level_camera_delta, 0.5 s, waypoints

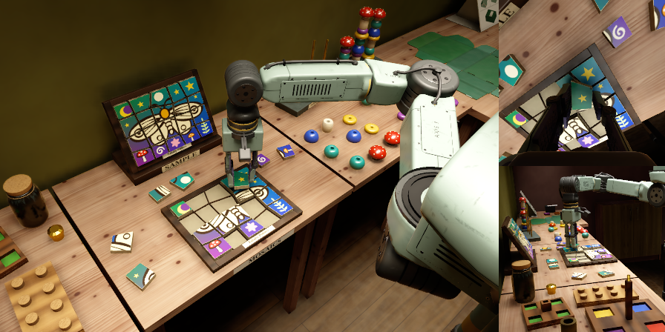R 3 673 680, 0 100 0, 100 0 8, 34. Base. Camera 1418, 2 69 73, 100 -3 0

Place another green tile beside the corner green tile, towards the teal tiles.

R430499466500578500494 B500500500
